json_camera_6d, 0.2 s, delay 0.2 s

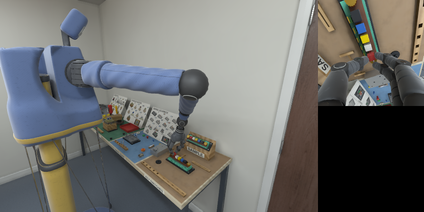R 118 341 1139, -15 90 41, -93 0 -36, 12, tips 0 -17 176, 15 19 178, -15 15 178. Base. Camera 720, -1 -96 -26
{"arm": {"position": [0.118, 0.341, 1.139], "rotation": [0.328, 0.435, -0.838, -0.932, 0.004, -0.363], "gripper": 0.012, "thumb": [0.000, -0.017, 0.176], "index": [0.015, 0.019, 0.178], "middle": [-0.015, 0.015, 0.178]}, "base": [0.000, 0.000, 0.000]}

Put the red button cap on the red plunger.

{"arm": {"position": [0.119, 0.349, 1.141], "rotation": [0.303, 0.442, -0.845, -0.942, 0.003, -0.336], "gripper": 0.000, "thumb": [0.000, -0.015, 0.176], "index": [0.015, 0.015, 0.177], "middle": [-0.015, 0.014, 0.177]}, "base": [0.000, 0.000, 0.001]}
